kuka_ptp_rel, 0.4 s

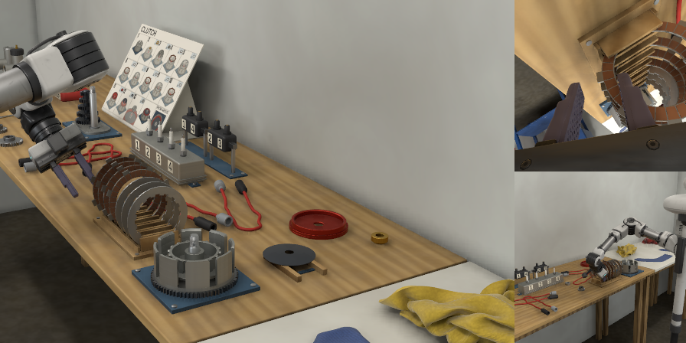R joints -20 108 -112 101 91 -108 -165, 555 351 79, 48 -51 -71, 88 29 39, 36. Torso joints 652. Base. Camera 541 -1226 648, 22 92 -33, 97 -23 1

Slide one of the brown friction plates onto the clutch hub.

PTP_REL {A1 2.38, A2 -1.32, A3 -1.69, A4 1.22, A5 -3.02, A6 1.97, A7 -0.04}
